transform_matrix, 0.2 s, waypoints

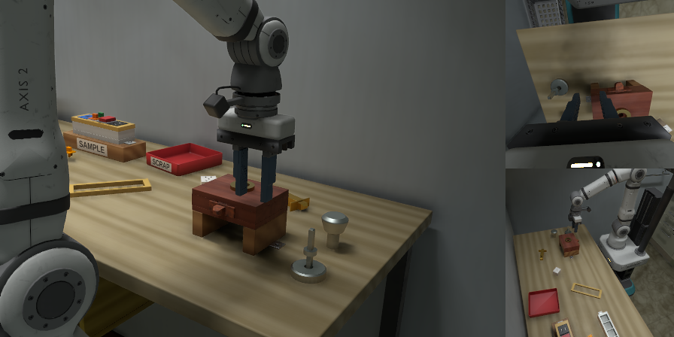R 404 -62 119, 0 -1 -100, 1 100 -1, 36. Camera -210 -453 393, 80 51 -31, 55 -83 4
matrix: -1.000 0.010 0.003 0.404 0.010 1.000 -0.011 -0.062 -0.003 -0.011 -1.000 0.119; gripper: 0.036

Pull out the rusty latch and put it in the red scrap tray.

matrix: -1.000 0.011 0.006 0.397 0.011 1.000 0.002 0.005 -0.006 0.002 -1.000 0.099
